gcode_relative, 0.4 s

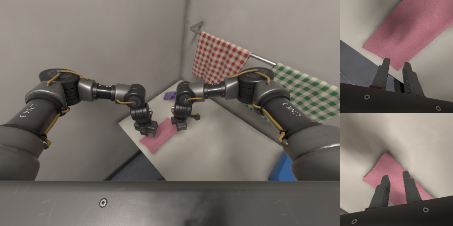R 470 -48 102, 11 4 -99, -97 -20 -11, 26. L 412 112 103, -10 -8 -99, -23 -97 10, 26. Base. Head 0 56. Camera 122 0 758, 56 0 -83, 0 -100 0

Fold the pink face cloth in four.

T1 G91 G1 X-18.1 Y2.1 Z-0.2 A5.2 B0.5 C-13.4 S28.6
T2 G91 G1 X23.7 Y7.0 Z-0.2 A-0.4 B3.3 C13.1 S28.7
